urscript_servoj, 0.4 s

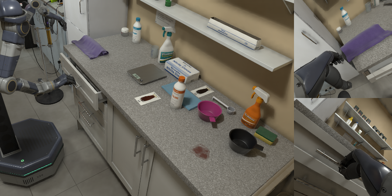R joints -40 -32 1 77 -132 -58 148, 362 -162 792, 82 0 -57, 57 1 82, 0, tips 15 40 123, 22 48 123, 4 47 122, -12 48 121, -28 55 111. L joints 10 14 -13 131 5 -104 8, 419 172 1018, 5 -9 -99, -100 -1 -5, 76, tips 15 -1 125, 21 -92 125, 4 -92 126, -13 -93 122, -27 -91 109. Torso joints 639. Base. Camera -130 -1511 1797, 52 59 -62, 80 -59 10
servoj([-0.7020, -0.5506, 0.0169, 1.3456, -2.3063, -1.0083, 2.5848]) # right
rq_move(255) # right
set_thumb([0.015, 0.040, 0.123]) # right
set_index([0.022, 0.048, 0.123]) # right
set_middle([0.004, 0.047, 0.122]) # right
set_ring([-0.012, 0.048, 0.121]) # right
set_little([-0.028, 0.055, 0.111]) # right
servoj([0.1817, 0.2395, -0.2234, 2.2810, 0.0853, -1.8068, 0.1424]) # left
rq_move(53) # left
set_thumb([0.015, -0.001, 0.125]) # left
set_index([0.021, -0.092, 0.125]) # left
set_middle([0.004, -0.092, 0.126]) # left
set_ring([-0.013, -0.093, 0.122]) # left
set_little([-0.027, -0.091, 0.109]) # left
set_torso([0.639])
set_base([0.000, 0.000, 0.0000])

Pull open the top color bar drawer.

servoj([-0.6954, -0.5503, 0.0134, 1.3563, -2.2975, -0.9977, 2.5788]) # right
rq_move(254) # right
set_thumb([0.019, 0.072, 0.107]) # right
set_index([0.020, 0.037, 0.117]) # right
set_middle([0.004, 0.044, 0.120]) # right
set_ring([-0.012, 0.046, 0.119]) # right
set_little([-0.027, 0.050, 0.109]) # right
servoj([0.1816, 0.2488, -0.2224, 2.2539, 0.0875, -1.7941, 0.1419]) # left
rq_move(54) # left
set_little([-0.028, -0.094, 0.107]) # left
set_base([-0.080, 0.000, -0.0004])
